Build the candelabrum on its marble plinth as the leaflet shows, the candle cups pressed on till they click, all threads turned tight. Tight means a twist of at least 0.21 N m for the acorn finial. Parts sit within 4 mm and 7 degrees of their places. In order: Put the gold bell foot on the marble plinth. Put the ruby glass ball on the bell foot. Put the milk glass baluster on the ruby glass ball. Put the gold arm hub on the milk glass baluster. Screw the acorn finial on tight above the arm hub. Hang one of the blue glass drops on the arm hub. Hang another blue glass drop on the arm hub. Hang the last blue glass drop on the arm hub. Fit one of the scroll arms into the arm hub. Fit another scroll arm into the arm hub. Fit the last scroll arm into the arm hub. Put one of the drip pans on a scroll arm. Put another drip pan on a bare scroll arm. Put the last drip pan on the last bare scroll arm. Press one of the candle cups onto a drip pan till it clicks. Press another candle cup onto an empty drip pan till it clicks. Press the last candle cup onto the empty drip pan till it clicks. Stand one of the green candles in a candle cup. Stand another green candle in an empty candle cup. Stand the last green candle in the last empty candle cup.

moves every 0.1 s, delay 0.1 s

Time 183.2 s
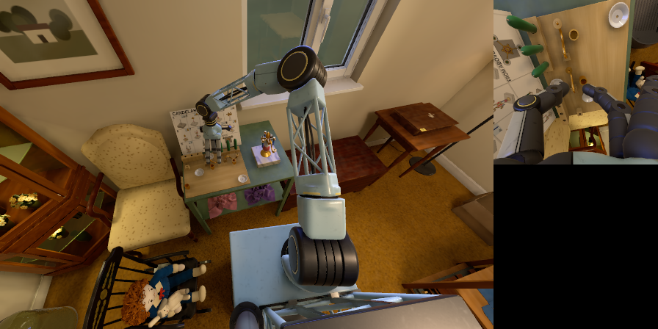C555 R454701422501600495506495400023t500476676i530622659m500522678r470623658e541573379 E493554

R466537497501487501500
R477534498501493501500
R489526499e490520506
R497515499
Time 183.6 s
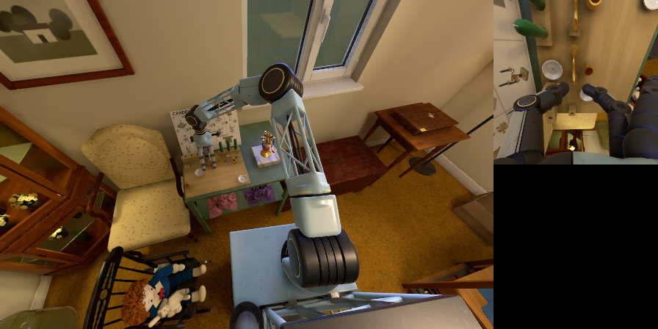C555 R440715421502600495526495403023t500476676i530622659m500523678r470623658e529586384 E493554

R500508500
R500504500
hold
hold
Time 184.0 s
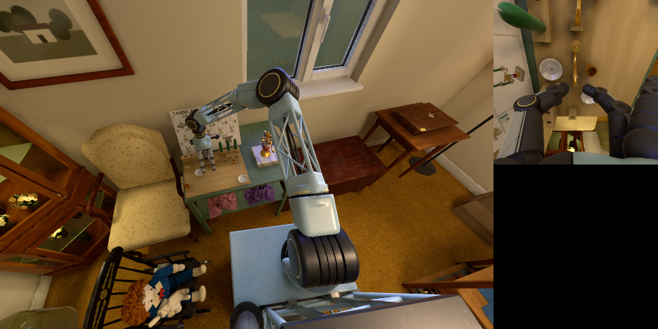C555 R438720421501600496526496403023t500476676i530622659m500523678r470623658e528589385 E493554

hold
hold
hold
R501508500
R501516500500501500500
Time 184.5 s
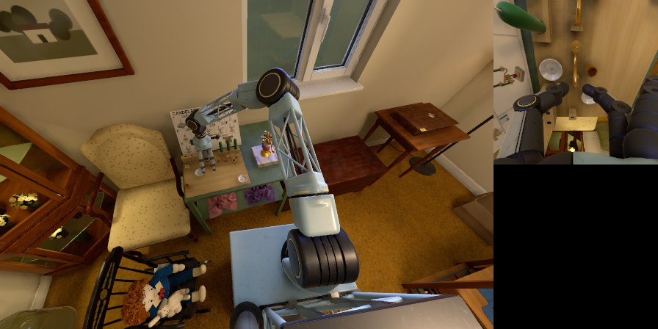C555 R439720421501600496526496403023t500476676i530622659m500523678r470623658e528589385 E493554

R501520499
R500516500
R500509499
R500504500
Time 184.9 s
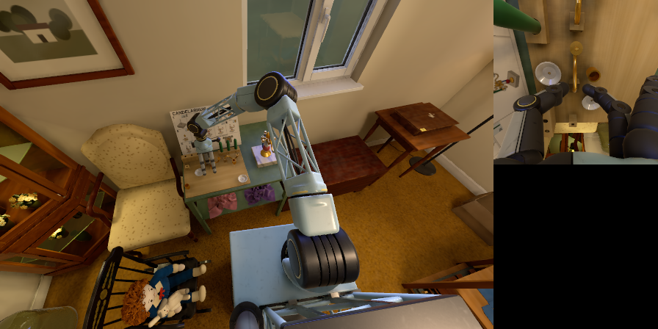C555 R439726421501600496525496403023t500476676i530622659m500523678r470623658e527593386 E493554

hold
Rt500503500i500503497m500498500
Rt500506500m500495500
Rm500495500
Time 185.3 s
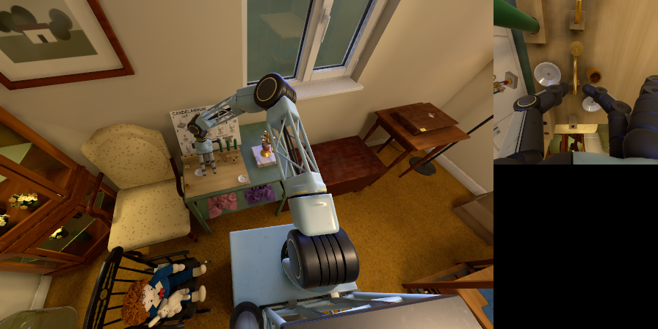C555 R439728421501600496525496403023t500476676i530622659m500522678r470623658e526593386 E493554

Rt500506500i500503497m500495500
Rt500506500m500495500
Rt500506500m500495500
Rt500506500m500495500
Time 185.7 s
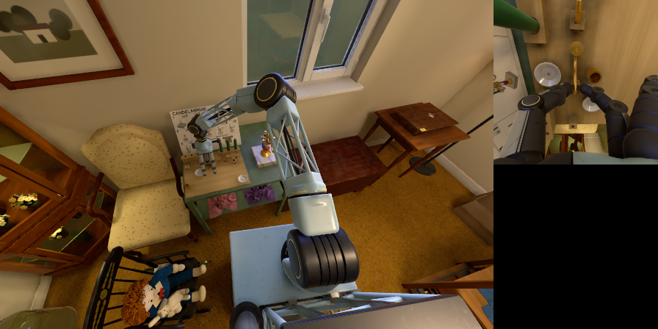C555 R439727421501600496525496403010t500483676i530621660m500516678r470623658e526593386 E493554

Rt500500499m500495500
Rt500502499m500499499
Rt500510495i500502498m500487494r500499500
Rt500519492i500498501m500476488r500496503
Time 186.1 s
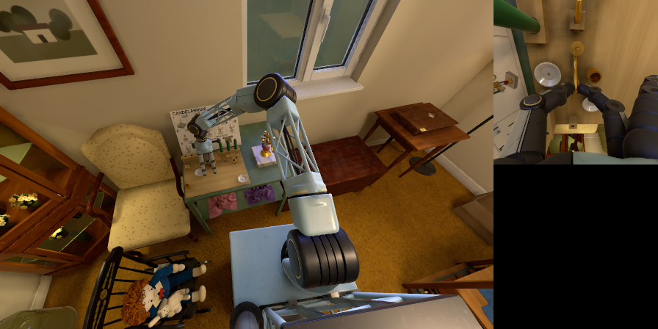C555 R439727421501600496525496403005t500484676i530621660m500513678r470623658e526593386 E493554

Rt500524489i500495504m500469483r500493506
Rt500522489i500493505r500493505
Ri500495504r500495504
Ri500497502r500495503
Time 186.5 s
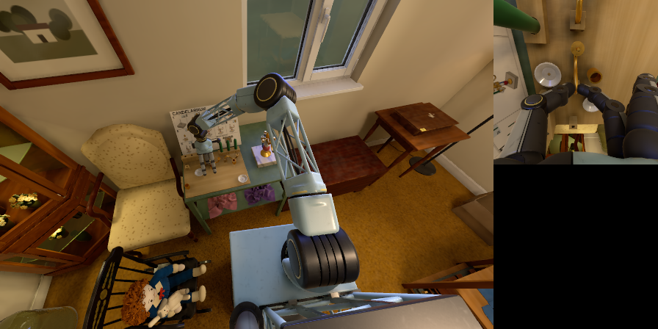C555 R439728421501600496525496403001t500487676i530611668m500512677r470613667e526593386 E493554

Ri500499500r500493504
hold
Ri500501499r500493504
R500495499r500493504
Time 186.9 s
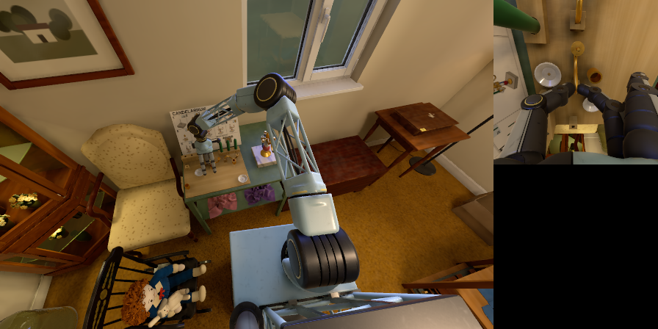C555 R439728421501600496525496403001t500487676i530603673m500512677r470606671e526593386 E493554

R500488499r500493504
R502478500500501500500
R506470501500503500500
R513466503500510500500
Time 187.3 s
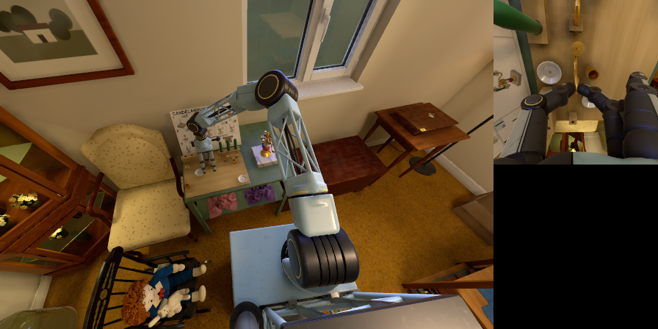C555 R439722421501600496524496403001t500487675i530603673m500512677r470599675e527591385 E493554

R522466506500520499500e520473492
R528470507499529499500e521472491
R529475508499535499500e518473490
R527480507499538499500
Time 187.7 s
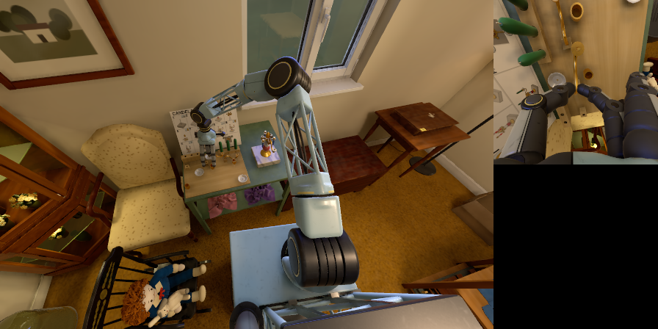C555 R448709423500600496494496400001t500487675i530603673m500512677r470599675e534579382 E493554

R525482506499539499500
R526483506499539499500
R526483506499539499500
R526484507499539499500
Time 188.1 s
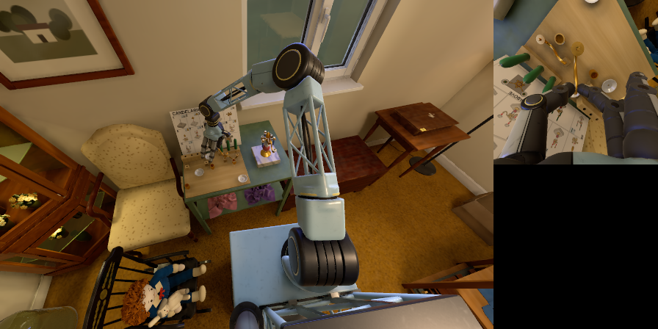C555 R458702425498600496443496418001t500487675i530603673m500512677r470599675e539569377 E493554

R527485507499539499500
R526485507499539499500
R526485507499539499500e508480487
R526485506499539499500e507481487
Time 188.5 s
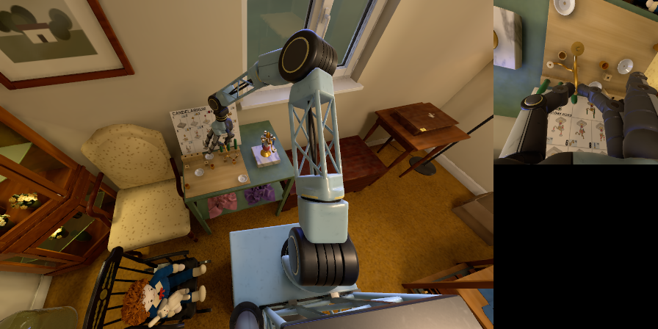C555 R469696428497600496408495461001t500487675i530603673m500512677r470599675e541559371 E493554

R527486506499539499500
R527485506499539499500
R527486507499539500500
R528487507499539500500
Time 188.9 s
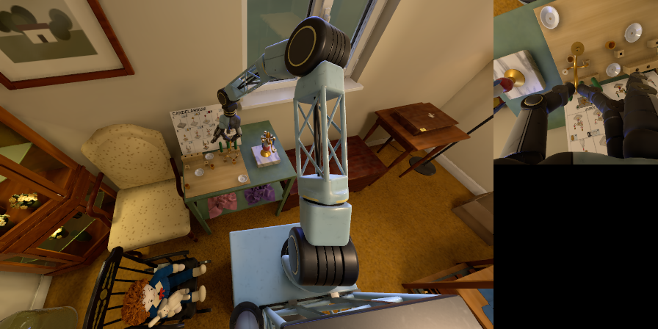C555 R480691431495600497401496515001t500487675i530603673m500512677r470599675e544551365 E493554

R528487506499539500500
R527486506499539500500
R527486506499539500500
R527487507500539500500
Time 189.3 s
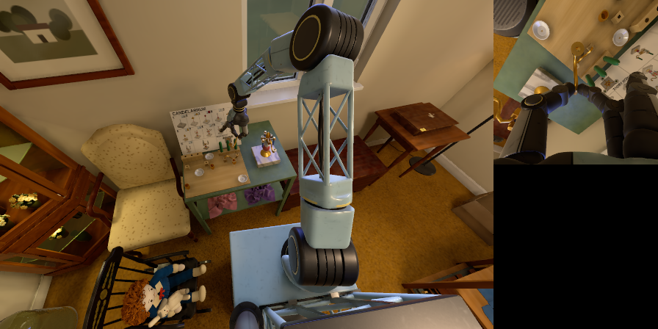C555 R491685433494600499424496565001t500487675i530603673m500512677r470599675e544544359 E493554

R527488506500538500500
R527488506500538500500
R528488507500539500500
R530488507500539501500
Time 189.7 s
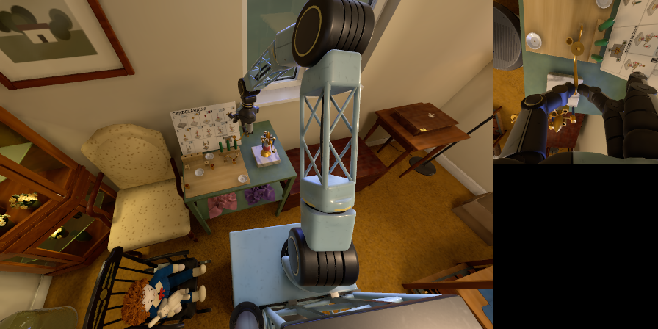C555 R502681436494600503468495595001t500487675i530603673m500512677r470599675e543539353 E493554

R532488508500537501500e503491490
R536491509500532500500
R539495510500524500500
R533502508500515500500
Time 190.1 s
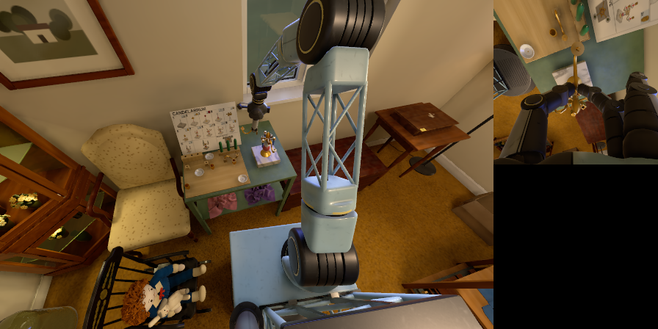C555 R515677439495600506517495598001t500487675i530603673m500512677r470599675e543535349 E493554

R521509505500507500500
R510511502
R502508501
hold
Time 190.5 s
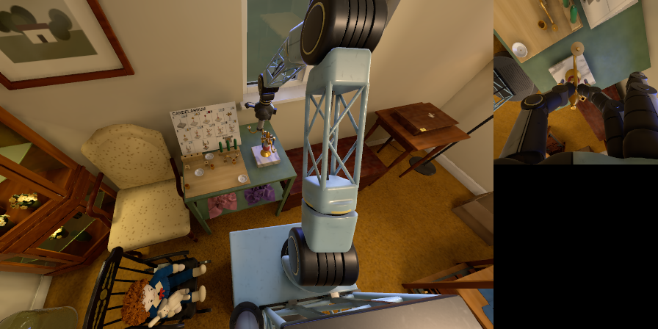C555 R523680441495600506526496596001t500487675i530603673m500512677r470599675e546536351 E493554

R500501499
hold
Rt500520490m500469482r500498500
R500500500
R500500500500501500500
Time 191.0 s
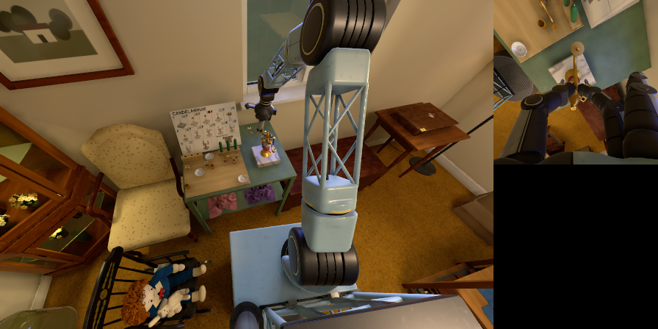C555 R523680441495600506526495596001t500487675i530603673m500512677r470597675e546536351 E493554

Rm500469483r500498501
hold
hold
R500500500501500500500
R500501500502499500500
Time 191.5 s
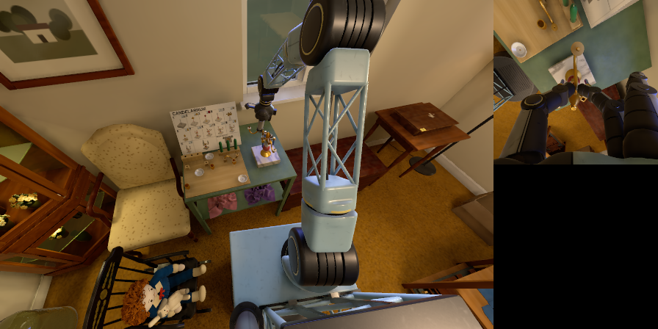C555 R523680441495600506527496596001t500487675i530603673m500512677r470595676e545536351 E493554

R500503499502499500500
R500504499
R500504500
R500504500
